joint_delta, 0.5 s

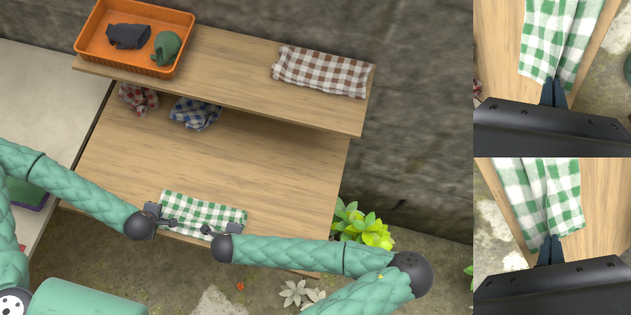R joints 89 49 -118 141 35 -78 13, 551 -157 30, 50 0 -87, 87 0 50, 2. L joints 83 43 -112 140 37 -84 16, 542 104 32, 49 0 -87, -87 -1 -49, 2. Torso joints 652. Base. Camera -19 -317 1705, 45 12 -89, 28 -96 1

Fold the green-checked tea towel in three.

R500500501500501500500509 L499499499501494498502515 B500500500
